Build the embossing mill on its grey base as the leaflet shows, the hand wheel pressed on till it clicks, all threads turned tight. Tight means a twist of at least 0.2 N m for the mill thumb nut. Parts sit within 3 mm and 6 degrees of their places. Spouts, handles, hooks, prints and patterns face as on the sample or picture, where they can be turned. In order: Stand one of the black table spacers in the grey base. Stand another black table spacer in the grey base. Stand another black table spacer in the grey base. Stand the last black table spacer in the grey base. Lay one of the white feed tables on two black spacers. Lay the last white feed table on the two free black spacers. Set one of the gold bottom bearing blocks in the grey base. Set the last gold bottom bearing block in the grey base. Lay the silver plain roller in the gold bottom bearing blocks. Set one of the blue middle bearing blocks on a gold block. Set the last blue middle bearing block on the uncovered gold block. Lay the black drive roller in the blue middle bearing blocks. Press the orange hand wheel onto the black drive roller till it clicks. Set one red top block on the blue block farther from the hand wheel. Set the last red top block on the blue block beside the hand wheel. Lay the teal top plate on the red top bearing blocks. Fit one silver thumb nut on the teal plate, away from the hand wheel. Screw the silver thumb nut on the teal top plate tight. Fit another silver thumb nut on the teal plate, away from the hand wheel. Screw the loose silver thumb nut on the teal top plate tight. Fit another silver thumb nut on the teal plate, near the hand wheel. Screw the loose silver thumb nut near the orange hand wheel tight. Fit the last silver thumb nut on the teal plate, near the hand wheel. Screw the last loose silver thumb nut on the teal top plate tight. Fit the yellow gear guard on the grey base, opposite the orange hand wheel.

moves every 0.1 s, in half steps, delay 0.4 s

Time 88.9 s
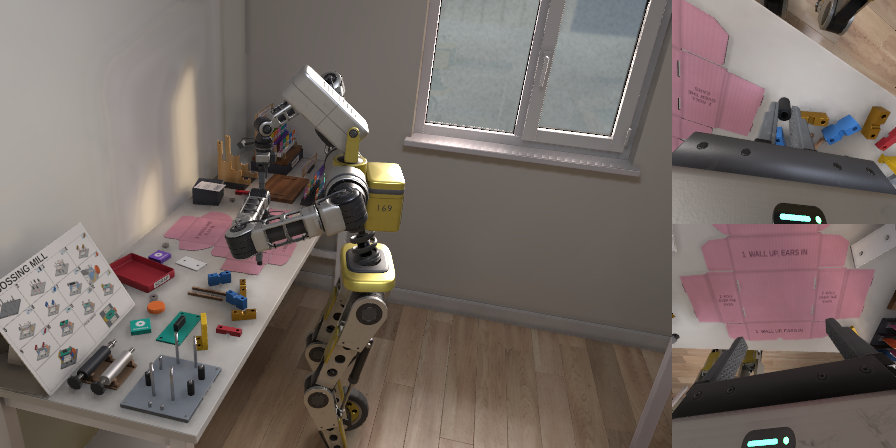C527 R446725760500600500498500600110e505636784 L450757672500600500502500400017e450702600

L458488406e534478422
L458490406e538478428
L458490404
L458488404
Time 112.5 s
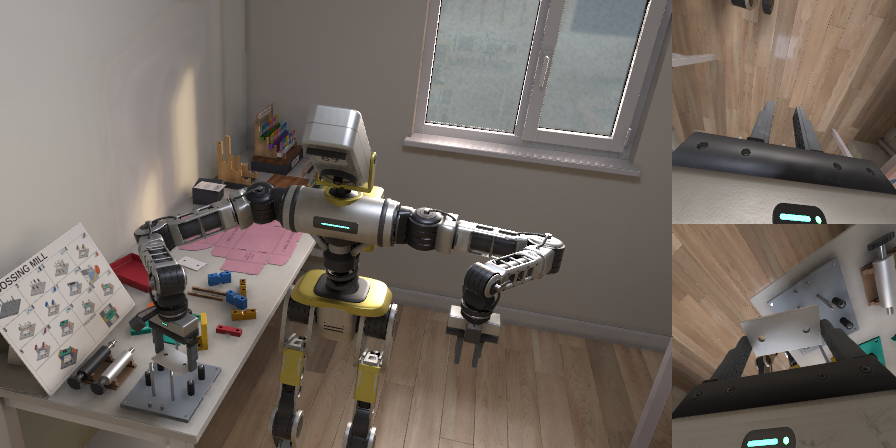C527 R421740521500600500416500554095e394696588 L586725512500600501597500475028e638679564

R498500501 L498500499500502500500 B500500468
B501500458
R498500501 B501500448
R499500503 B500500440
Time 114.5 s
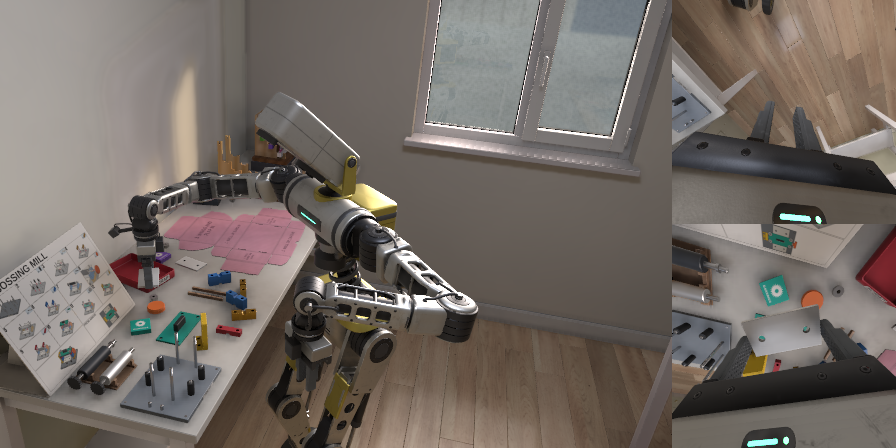C527 R382740611500600500476500597095e407696676 L496725491500600500553500415028e569679493

hold
hold
E492500
E468500
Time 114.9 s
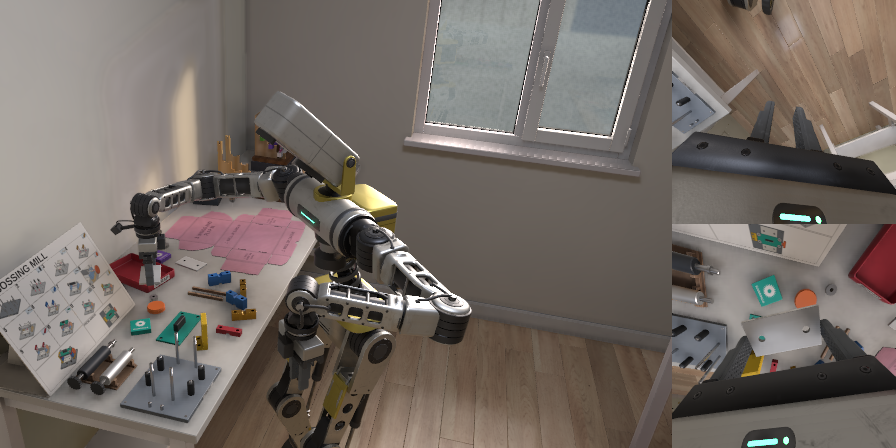C527 R382739613500600500477500597095e409696679 L494725491500600500551500414028e565679491

E438500
E414500
E411500
E429500
hold
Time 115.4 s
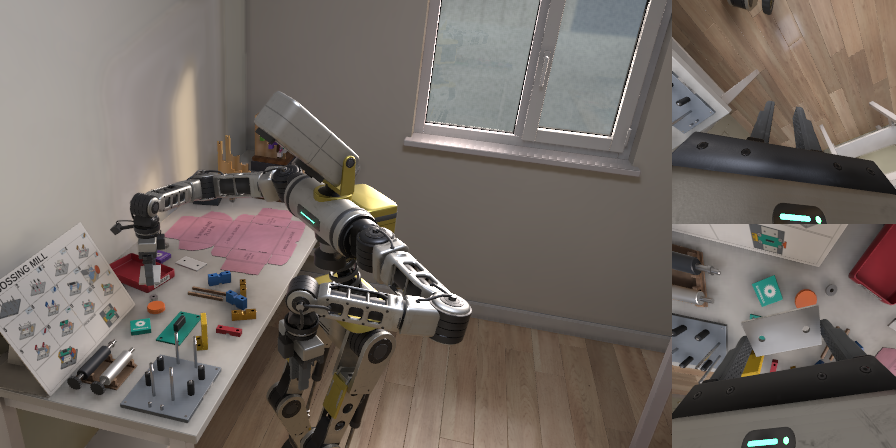C527 R382739613500600500478500597095e409696679 L494725491500600500551500414028e565679491

hold
hold
hold
hold
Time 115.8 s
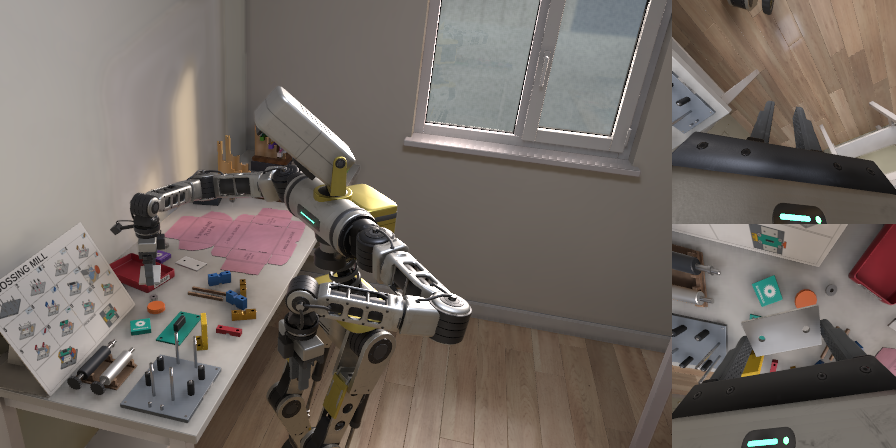C527 R382739613500600500478500597095e409696679 L494725491500600500551500414028e565679491

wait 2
R503504488500502500500
R508508474500504500500
R515516455500510500500
R520524437500514500500
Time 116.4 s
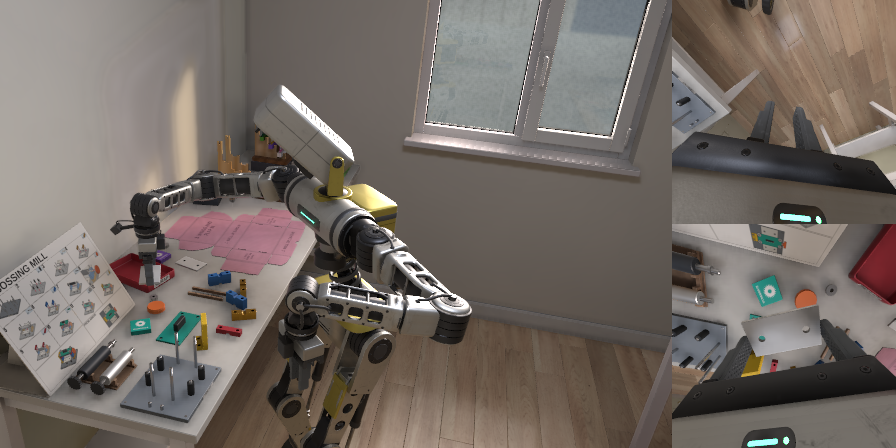C527 R382739613500600500478500597095e409696679 L494725491500600500551500414028e565679491

R523532419500516502500
R526534409500518502500
R528534404500520500500
R530536404500520500500
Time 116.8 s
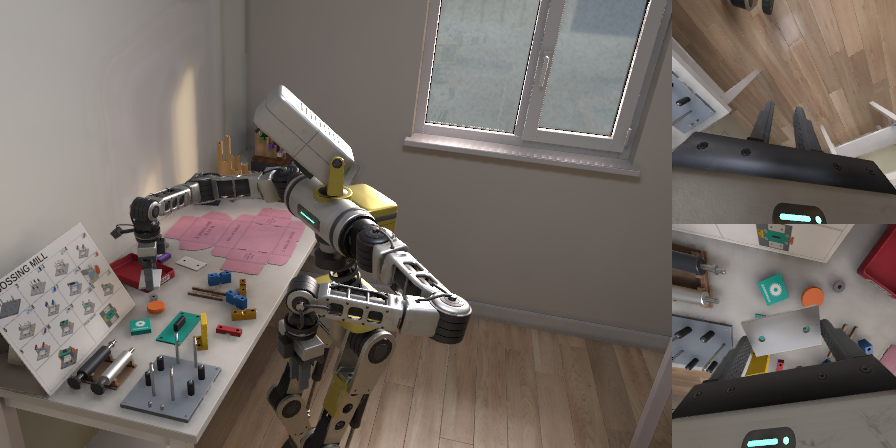C527 R383741608500600500482500598095e408698675 L494725491500600500551500414028e565679491

R528536404498520502500
R528534404498520502500e513512413
R528534406500520502500e518506407
R528534406500520502500
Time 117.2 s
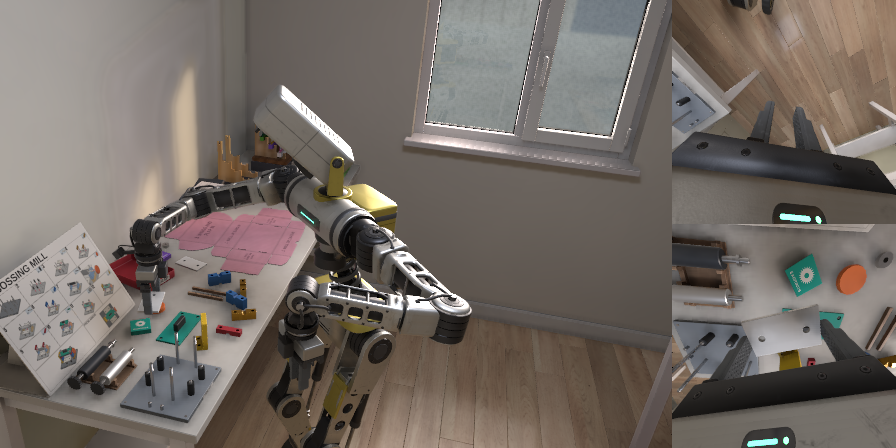C527 R390750586500600501497499600095e407705652 L494725491500600500551500414028e565679491

R525530415498518502500
R520526431498514500500
R515518451500510500500
R510512471500506502500
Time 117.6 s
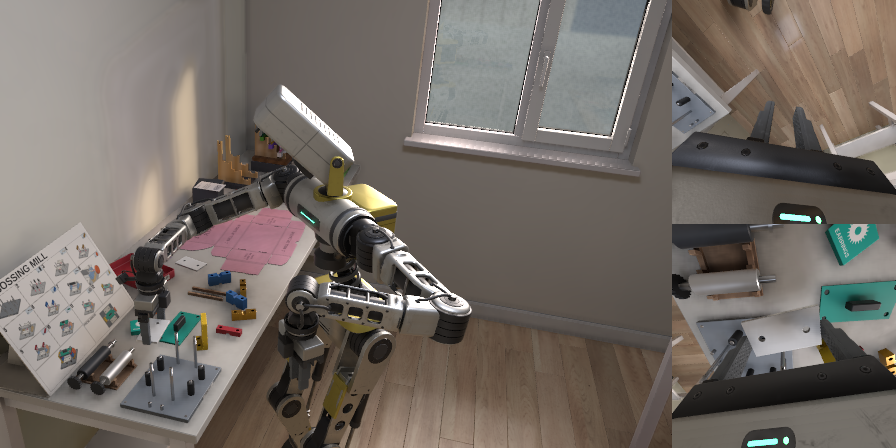C527 R396758564499600501513499599095e411707632 L494725491500600500551500414028e565680491

R505504486
R500502496
hold
hold
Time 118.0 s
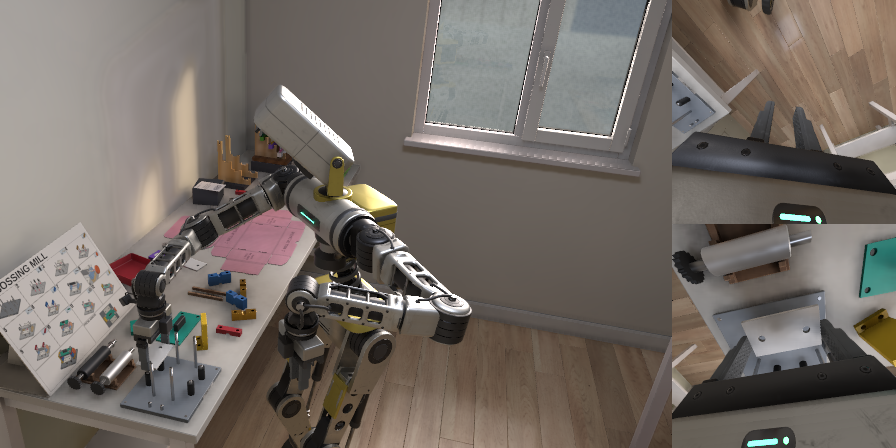C527 R400763551499600501523499597095e417708620 L494725491500600500551500414028e565680491

hold
hold
hold
R498502502500502498500
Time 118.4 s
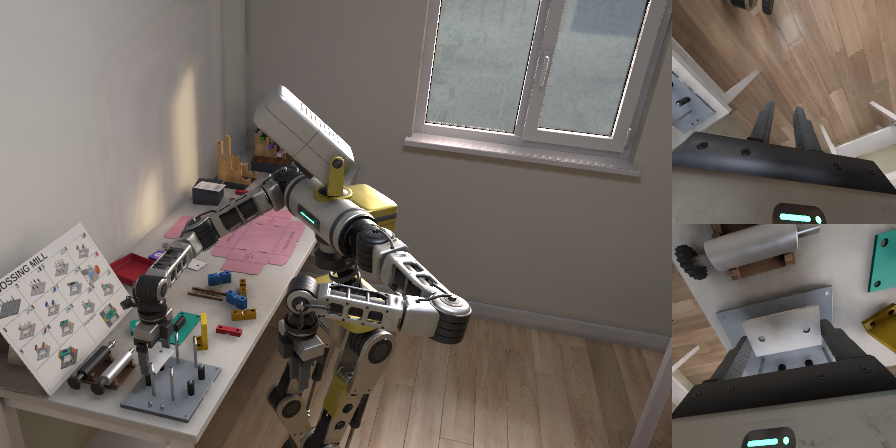C527 R401763549498600500523500597095e417708620 L494725491500600500551500414028e565680491

R496504502500502496500
R496508502
R498510500
R498510500
R498512500
R500512500
